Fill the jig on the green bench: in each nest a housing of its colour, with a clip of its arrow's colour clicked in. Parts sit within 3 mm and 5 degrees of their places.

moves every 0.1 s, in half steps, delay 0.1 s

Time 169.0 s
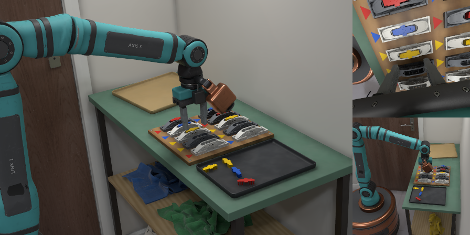C524 R497675629500600500588500548053

R568494365500506500500
R571510356500506500500
R569530361500506498500
R564544371500506498500
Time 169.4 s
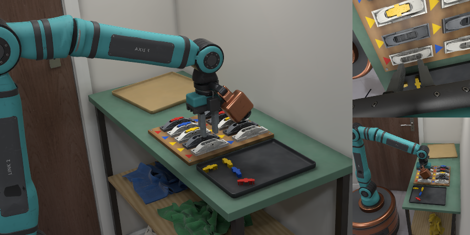C524 R508674609499600501589500545028

R551546393498506498500
R538538420
R524524451
hold
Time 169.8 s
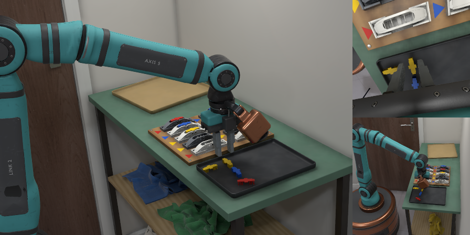C524 R516681592500600501591500542028

hold
hold
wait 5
R498498502
hold
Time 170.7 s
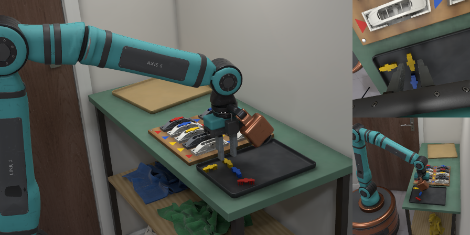C524 R517682590500600500591500542028

hold
R498498500
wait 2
R498506498
R498514498
R498520498
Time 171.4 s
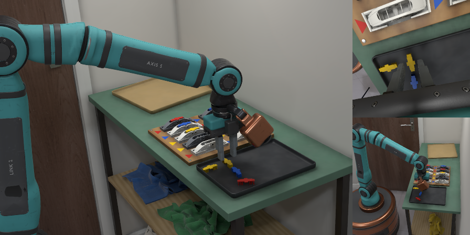C524 R517682591500600500591500542028

R498518498
hold
hold
hold
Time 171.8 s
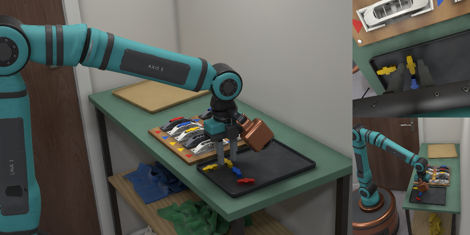C524 R517685590500600500591500542028

R498498500500500500472
hold
hold
hold
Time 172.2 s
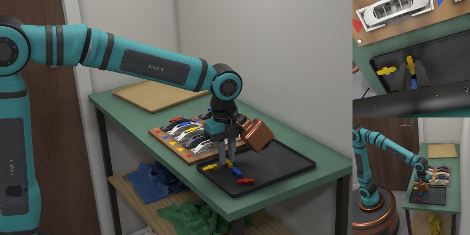C524 R517685590500600500591500542018

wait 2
R498468502500496500500
R500442506500492500500
R503420516500478500500
R505420528500466500500
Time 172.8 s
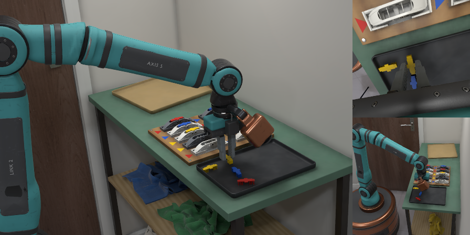C524 R517681591500600500590500545018

R510432544500450500500
R513448555500442500500
R517468567500432500500
R520482577502428500500
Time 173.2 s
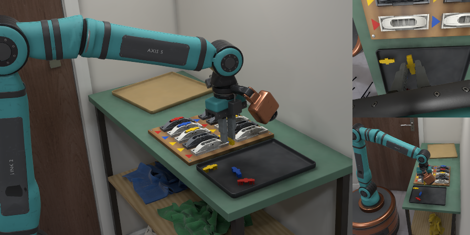C524 R519671597500600499575500566018

R524492587502424500500
R524494593502422500500
R525498595500420500500
R525498597500418500500
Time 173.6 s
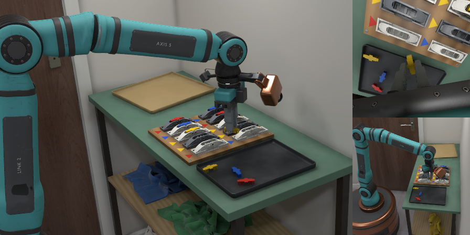C524 R523669611500600500542500591018

R525500595502418500500
R525502595502420500500
R524508589502424500500
R522514583502428500500
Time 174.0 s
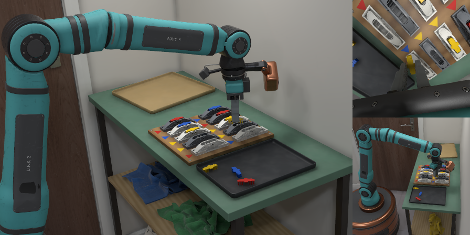C524 R527670626500600499498501600018

R519522573502434500500
R517526561502440500500
R512522547500452500500
R508518534500464500500
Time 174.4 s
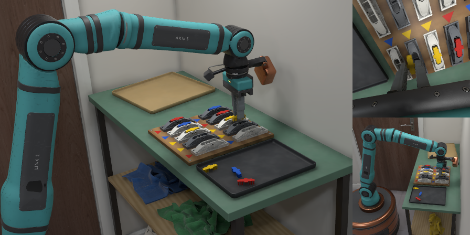C524 R530673637500600500463500593018

R503510518500478500500
R500504508
R500500502
hold
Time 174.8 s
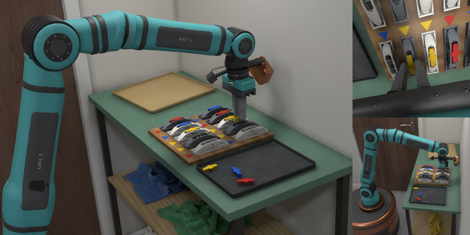C524 R531675641500600500451500587018

hold
R500504500
R500510500
R500516500
R498518498
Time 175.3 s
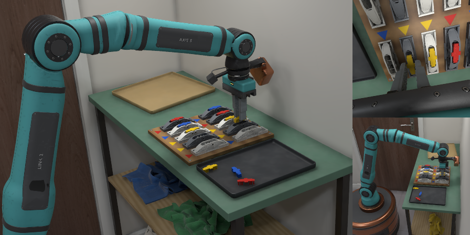C524 R531676641500600500451500587018

R498514498
R498512498
hold
hold
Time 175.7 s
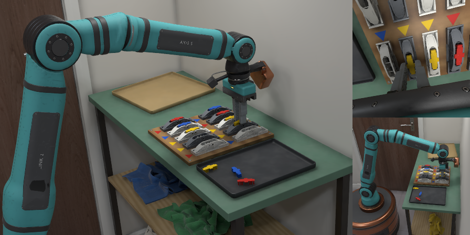C524 R531679641500600500451500587018

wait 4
R498496498
hold
hold
R498516498
R498530498
R500532498
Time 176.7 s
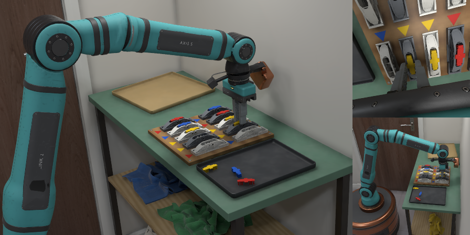C524 R531679641500600500451500587018

R500528498
R500510498
R498492498
R498488498500500500500
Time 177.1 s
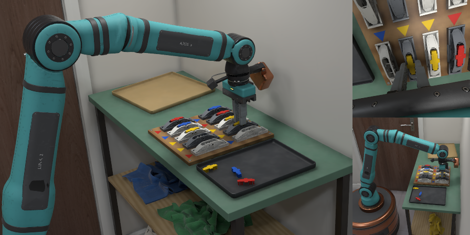C524 R531680641500600500451500587018

hold
hold
hold
hold
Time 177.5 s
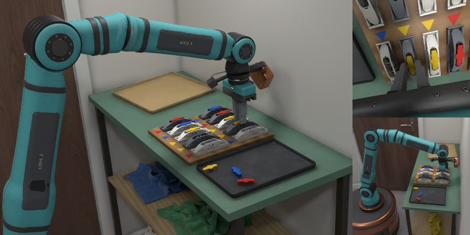C524 R531679641500600500451500587018

hold
R500500500
R500504500
hold
R498504498500500500510
hold
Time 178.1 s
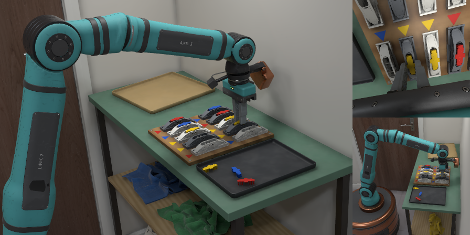C524 R531679641500600500451500587018

hold
hold
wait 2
R498484494
R497472486500500500525
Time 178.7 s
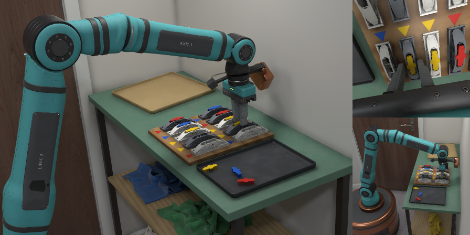C524 R531680641500600500451500587028

R494462460500504500500
R489462430500506500500
R483468395500508500500
R480474367500510500500
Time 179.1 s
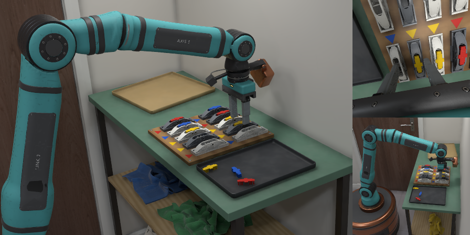C524 R531675634500600500453500588053

R475484345500512500500
R474494331500512500500
R472512325500512500500
R472524327498510500500
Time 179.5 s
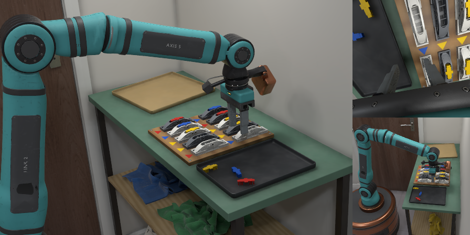C524 R527673611500600501458499591053

R472538339498510500500
R475542355498510500500
R481538385
R486530415498506500500
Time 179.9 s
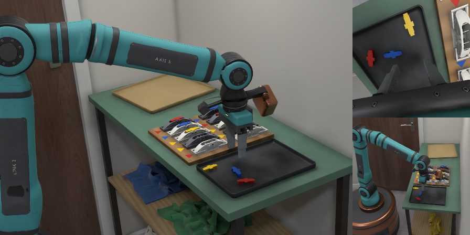C524 R523678586500600501464499593053

R492518448
hold
hold
hold
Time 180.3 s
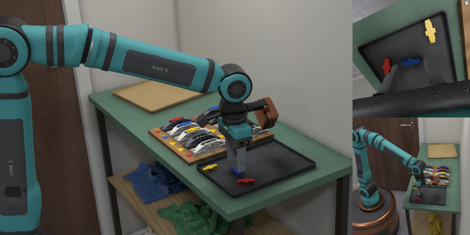C524 R522682577500600500466500594053

R498498500
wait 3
R498498502
hold
hold
R498508500
R498516498
R498520498
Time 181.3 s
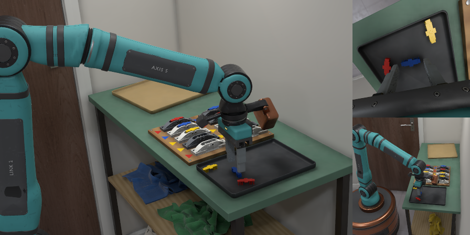C524 R522682577500600500466500594053

R498518498
hold
R496506500
hold
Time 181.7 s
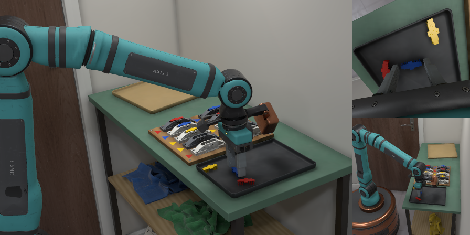C524 R522685577500600500466500594053

R498498500500500500460
R498498500500500500460
R498498500500500500460
R498498500500500500490
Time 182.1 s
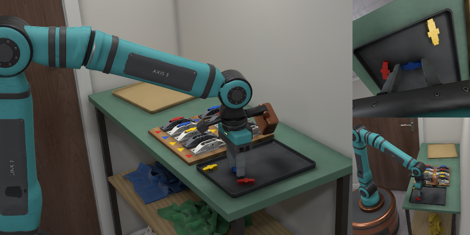C524 R522686577500600500466500594043

R498498500500500500490
R498496500500500498490
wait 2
R498498500500500500500
hold
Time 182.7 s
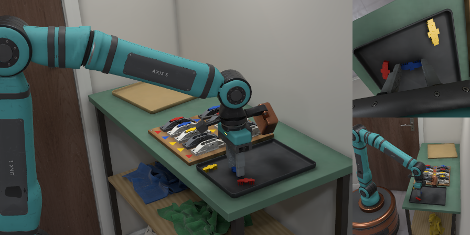C524 R522686577500600500466500594043

hold
hold
hold
R498468504500504500500
R500440508500510500500
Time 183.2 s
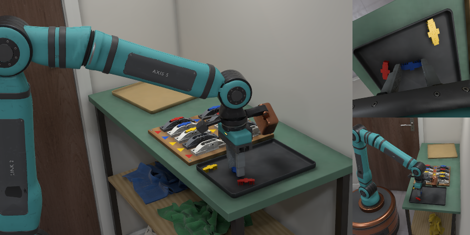C524 R522686577500600500466500594043

R503420522500524500500
R508420536500536500500
R515434555500550500500
R519448571500560500500
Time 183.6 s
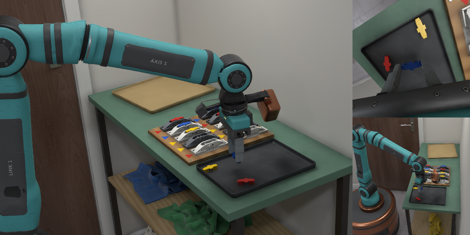C524 R523675580500600500478500598043

R524466585500568500500
R525482597500572500500
R529492607500574500500
R529498613500576500500
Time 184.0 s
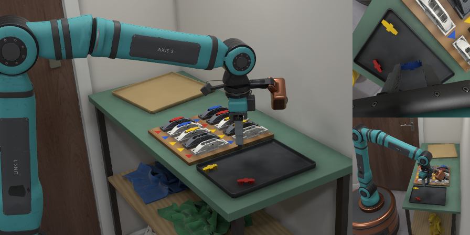C524 R527670593500600500514500599043

R529498615502578500500
R529500613502578498500
R527506607502578498500
R527514601500574500500
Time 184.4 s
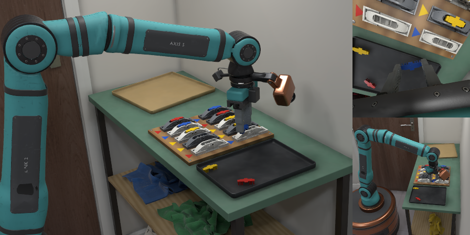C524 R532670611500600500554500584043

R524522591500568500500
R522526579500562500500
R515524561500550500500
R510518546502538500500
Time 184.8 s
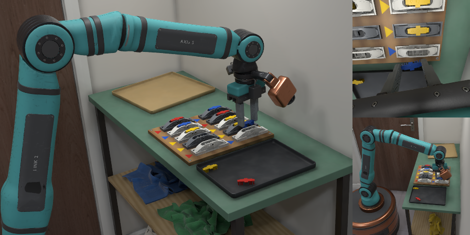C524 R536673625500600500581500559043

R505510526
hold
hold
hold
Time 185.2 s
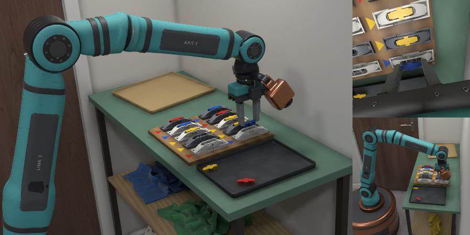C524 R537675630500600500587500548043

hold
R498506500
R498512498
R498516498
R498516498498502500500
R498514500
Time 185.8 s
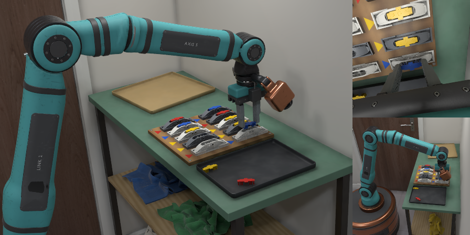C524 R537677630500600501587500548043

R498512500
hold
hold
hold
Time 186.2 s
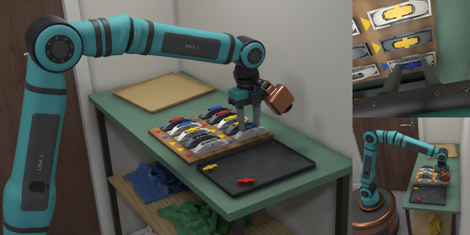C524 R537680630500600500588500548043

hold
R500516500
R500530500
R500532500
R498528500
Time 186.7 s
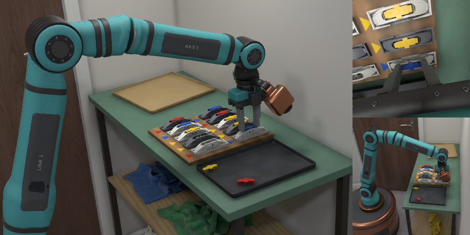C524 R537680630500600500588500548043

R498510500
R498492500
R498488500
hold
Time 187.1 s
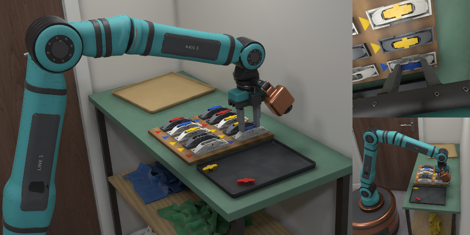C524 R537680630500600500588500548043

hold
hold
hold
hold
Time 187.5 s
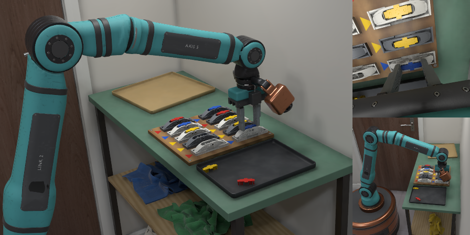C524 R537679630500600499588500548043

R498500500
R498504500
hold
R498506500502500500510
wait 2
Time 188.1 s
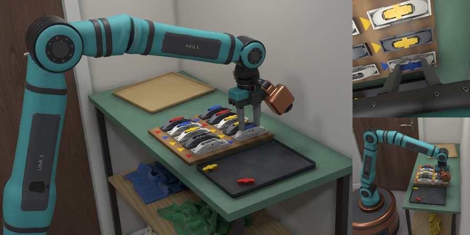C524 R537680630500600499588501548049

hold
hold
hold
R498484494
R497472488500504500500
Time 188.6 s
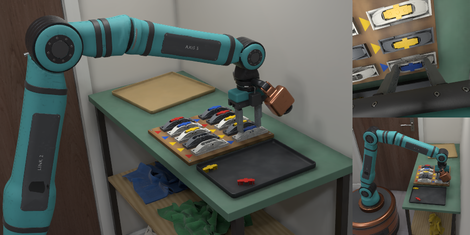C524 R537680630500600500588500548053

R494462466500510500500
R489462444500516500500
R486468415500522500500
R481474391500526500500
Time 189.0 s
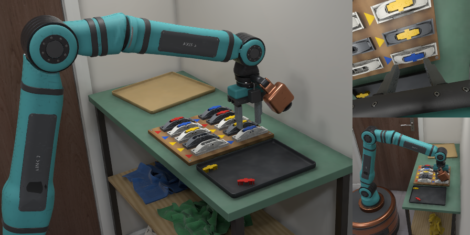C524 R536675625500600500590500543053

R478482369500530500500
R475490353498532500500
R475496343498534500500
R472502339498534500500
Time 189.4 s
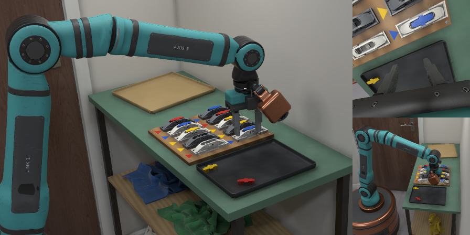C524 R533673605500600501596500528053

R472512341498534500500
R473524349498532500500
R475536363498530500500
R478542379498526500500
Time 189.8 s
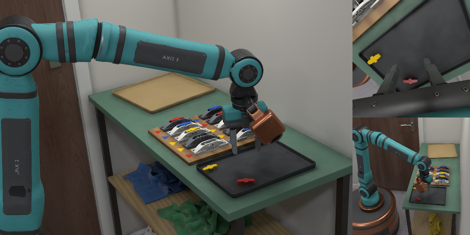C524 R529675580500600501600500510053

R483538405498522500500
R487530431498516500500
R492518458
hold
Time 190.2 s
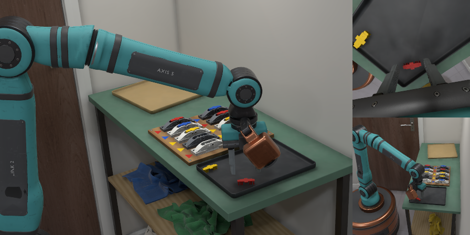C524 R527681565500600500600500498053

hold
hold
hold
R498508500500502500500
R498516500
